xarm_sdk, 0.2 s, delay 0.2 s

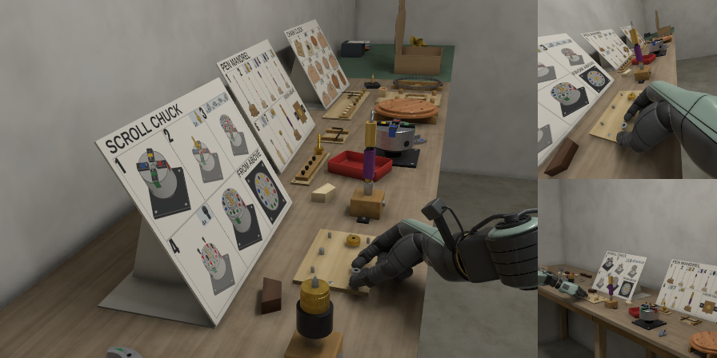R 624 -90 26, 76 -20 -61, -26 -97 0, 14, tips 20 33 148, 21 80 150, 8 53 89, -13 48 80. Base. Camera 768 598 468, -1 -92 -38, -100 2 -2
arm.set_servo_cartesian([624.0, -90.4, 25.6, -179.7, -52.1, -15.0])
arm.set_gripper_position(105)
arm.move_thumb(19.5, 32.9, 148.4)
arm.move_index(20.7, 79.9, 150.5)
arm.move_middle(7.5, 52.5, 89.4)
arm.move_ring(-13.5, 48.4, 79.5)
base.move(0.0, 0.0, 0.0)

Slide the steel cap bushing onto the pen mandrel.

arm.set_servo_cartesian([624.2, -90.3, 25.6, -179.7, -52.1, -15.0])
arm.set_gripper_position(48)
arm.move_thumb(19.6, 38.0, 148.4)
arm.move_index(20.7, 73.9, 149.5)
arm.move_middle(7.4, 52.7, 89.5)
arm.move_ring(-13.5, 48.4, 79.6)
base.move(-0.1, 0.0, 0.0)
